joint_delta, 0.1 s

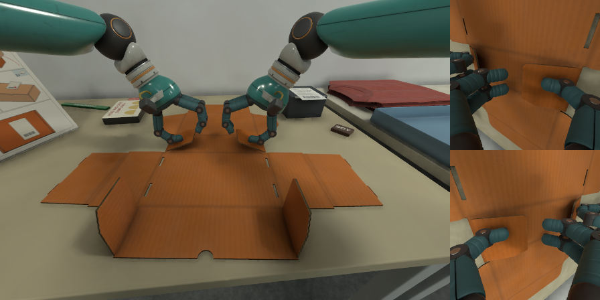R joints 74 33 -61 61 95 -65 -57, 575 -35 35, 0 49 -87, 0 87 49, 43, tips 0 -30 131, 12 30 131, -12 30 131. L joints 75 39 -66 61 104 -63 -64, 578 83 34, -1 -51 -86, 1 86 -51, 43, tips 0 30 131, 12 -29 131, -12 -29 131. Torso joints 470. Base. Head 0 35. Camera 196 0 258, 82 0 -57, 0 -100 0

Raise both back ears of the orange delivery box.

R472488520467525518444502t500498500i500500499m500500499 L472489516467532516447503t500502500i500500500m500500500 T501 B500500500
